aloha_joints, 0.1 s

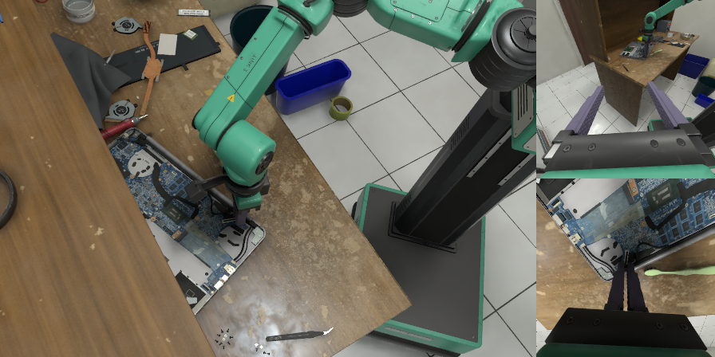R joints 73 108 -103 86 -82 61 35, 261 -521 32, 0 0 -100, -86 -51 0, 4. L joints 29 39 -9 105 112 -88 132, 457 86 254, -4 -94 -34, -100 3 6, 80. Torso joints 716. Camera 645 -463 878, -49 -3 -87, -24 97 10
[0.514, 0.676, -0.156, 1.837, 1.957, -1.533, 2.296, 1.00, 1.270, 1.884, -1.804, 1.508, -1.431, 1.059, 0.613, 0.06, 0.716]

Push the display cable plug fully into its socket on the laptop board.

[0.514, 0.676, -0.156, 1.838, 1.957, -1.533, 2.297, 1.00, 1.260, 1.889, -1.802, 1.504, -1.423, 1.055, 0.374, 0.03, 0.716]
